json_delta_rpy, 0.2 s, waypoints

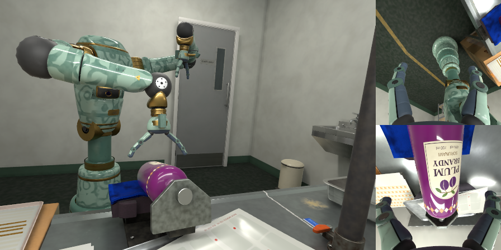R 447 -226 194, 18 -16 -97, 67 74 0, 83, tips 0 -67 84, 0 65 86. L 306 141 410, 0 0 -100, 0 -100 0, 83, tips 0 50 96, 0 -49 97. Camera 718 -652 357, -42 89 -16, 90 44 6

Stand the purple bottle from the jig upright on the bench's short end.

{"right": {"position": {"x": 7.1, "y": -5.5, "z": -29.9}, "rotation": {"roll": 0.7, "pitch": 0.3, "yaw": 0.2}, "thumb": {"thumb_x": 0.0, "thumb_y": 10.0, "thumb_z": 7.0}, "index": {"index_x": 0.0, "index_y": -17.0, "index_z": 9.0}}, "left": {"position": {"x": -0.2, "y": 0.2, "z": 0.1}, "rotation": {"roll": 0.1, "pitch": 0.0, "yaw": 0.0}}}
